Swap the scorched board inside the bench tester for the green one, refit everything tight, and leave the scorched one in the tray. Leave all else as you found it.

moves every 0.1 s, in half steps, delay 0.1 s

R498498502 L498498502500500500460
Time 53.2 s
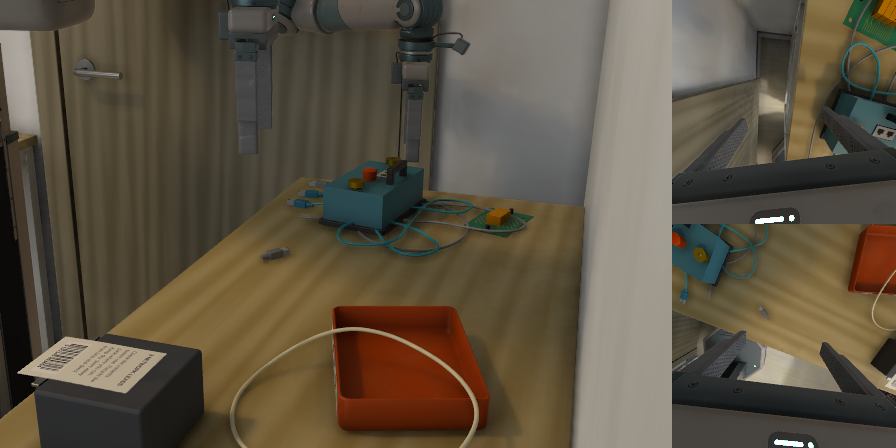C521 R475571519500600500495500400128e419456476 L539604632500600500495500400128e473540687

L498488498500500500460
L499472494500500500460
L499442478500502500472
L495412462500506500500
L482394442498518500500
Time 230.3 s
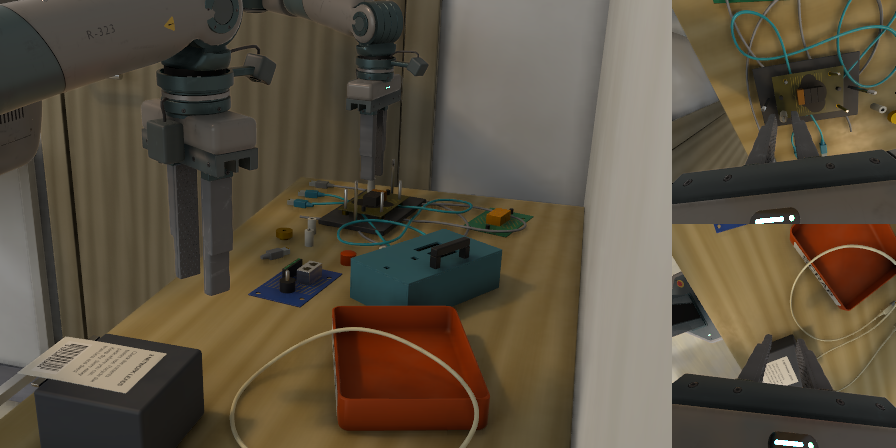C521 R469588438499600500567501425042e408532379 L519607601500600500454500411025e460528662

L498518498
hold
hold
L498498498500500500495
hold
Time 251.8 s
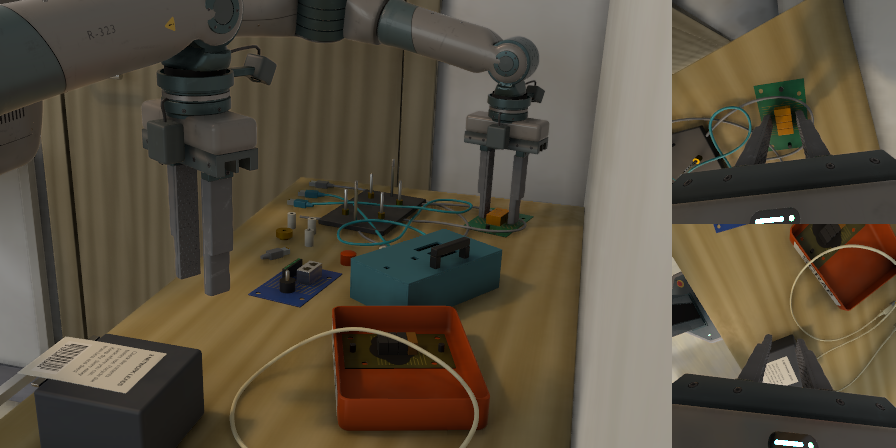C521 R469588438499600500567501425042e408532379 L573619579500600500583500445041e495534611

hold
L496498501500500500495
L498496500500500500495
hold
L496496501500500500495
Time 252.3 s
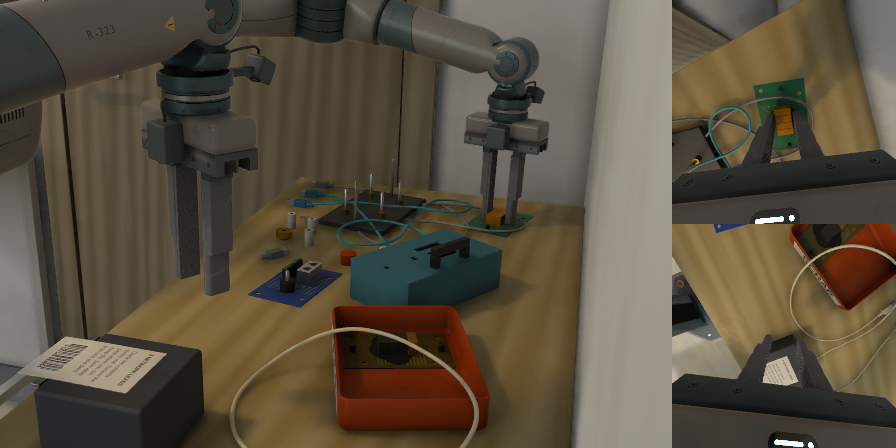C521 R469588437499600500567501425042e408532379 L573619579500600500583500445031e495535610

hold
L496498501500500500495
hold
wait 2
L498498498500500500495
hold
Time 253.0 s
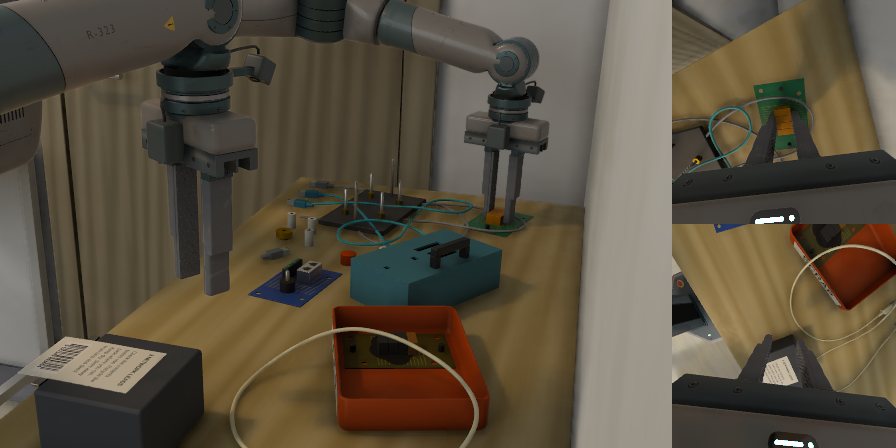C521 R468588437499600500567501425042e408532379 L573619579500600500583500445025e495535610

hold
hold
L496488501
L496478501
L496462501
L496450501
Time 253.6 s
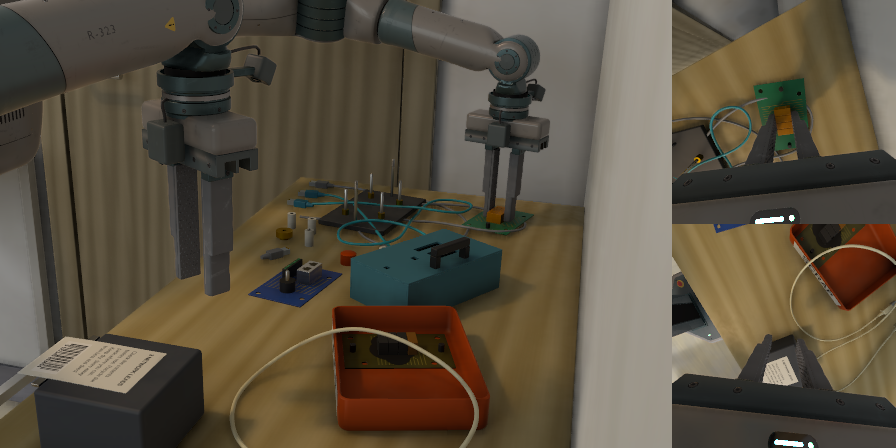C521 R469588438499600500567501425042e408532379 L573618579500600500583500445025e495534610

L496448499
L496454499
L496470499
hold
hold
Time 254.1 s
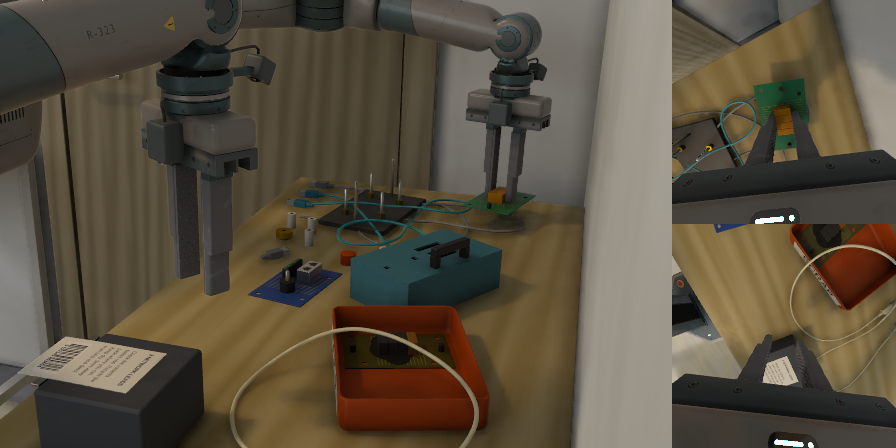C521 R468588438499600500567501425042e408532379 L573609579500600500583500445025e494530612

hold
L484490500
L468484502500498500500
L439472508500496500500e474472562
L411460514500494500500e463464586
L391452516500494500500e451458599
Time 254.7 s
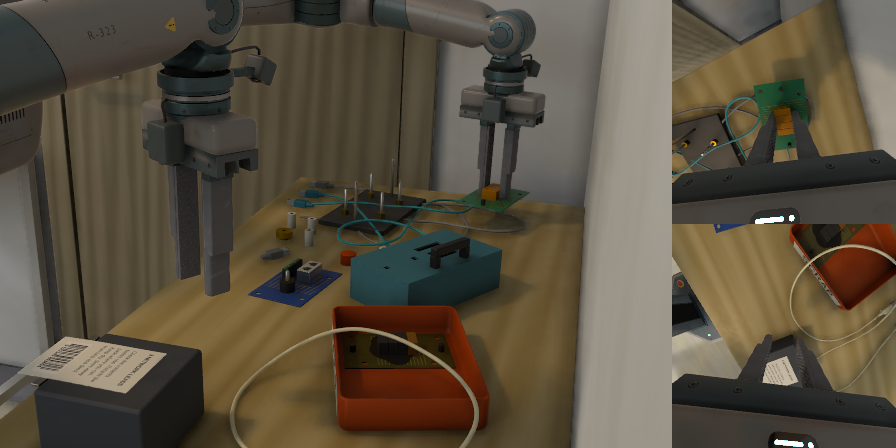C521 R469588437499600500567501425042e408532379 L570608579500600500584500445025e492528617

L379448516498494500500
L375448517498494502500
L375448517498492502500
L375454517500492502500
L375466517500492502500e445488572
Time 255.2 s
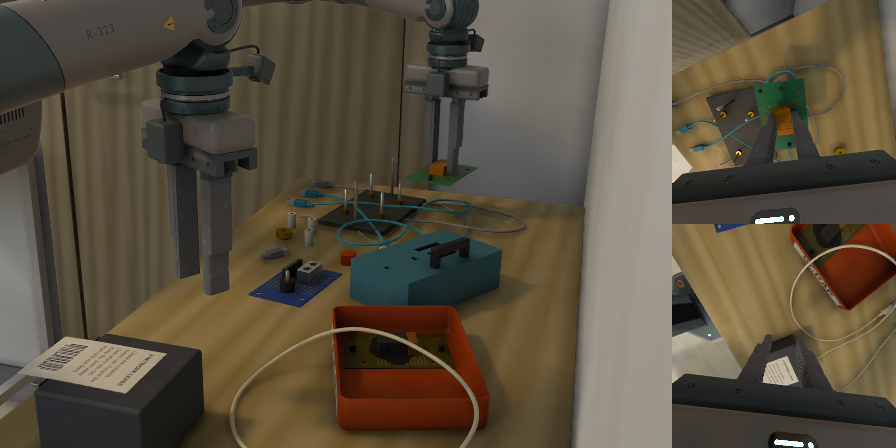C521 R468588438499600500567501425042e408532379 L545598583501600500586499449025e480521639

L381498516500494502500
L395528514501494504500
L423544510
L452542506500496502500
L476528501
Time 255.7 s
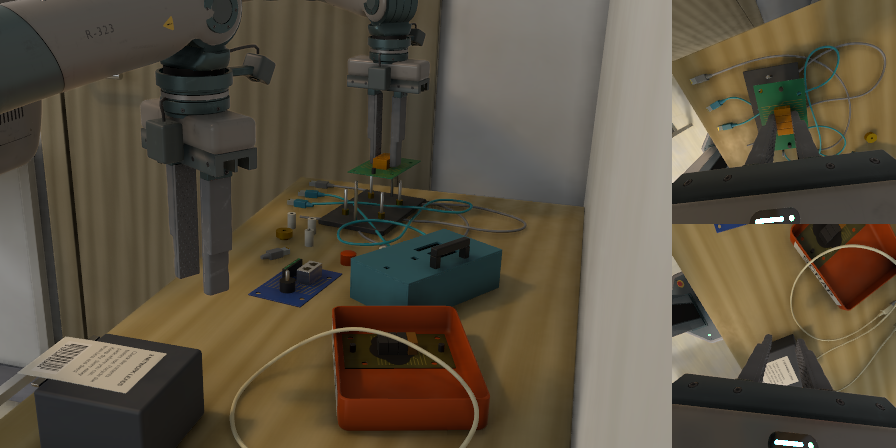C521 R468588438499600500567501425042e408532379 L522598586500600500588500453025e470522653

L488512500
hold
hold
hold
hold
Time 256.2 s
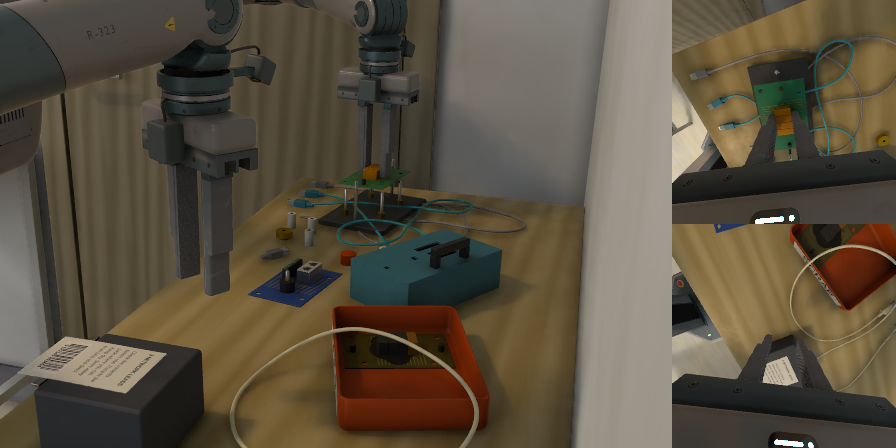C521 R469588438499600500567501425042e408532379 L520602586500600500589500454025e469523654

L498502498
L498506498500498500500
L498512498
L498514500
L498514500
L498512498
